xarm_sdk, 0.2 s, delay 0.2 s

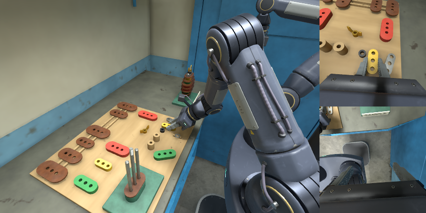R 199 -321 288, 0 0 -100, 0 -100 0, 110. L 446 -59 29, 69 7 -72, 9 -100 0, 27. Base. Camera 250 502 534, 34 -76 -56, -91 -42 2
right.set_servo_cartesian([198.9, -321.3, 288.2, -179.9, 0.1, 0.0])
right.set_gripper_position(850)
left.set_servo_cartesian([446.2, -59.0, 28.9, -179.6, -44.1, 4.8])
left.set_gripper_position(205)
base.move(0.0, 0.0, 0.0)

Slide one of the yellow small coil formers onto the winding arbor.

right.set_servo_cartesian([198.9, -321.4, 288.2, -180.0, 0.1, 0.0])
left.set_servo_cartesian([447.1, -54.1, 54.9, -180.5, -43.9, 8.4])
left.set_gripper_position(128)
base.move(0.1, 0.0, 0.0)
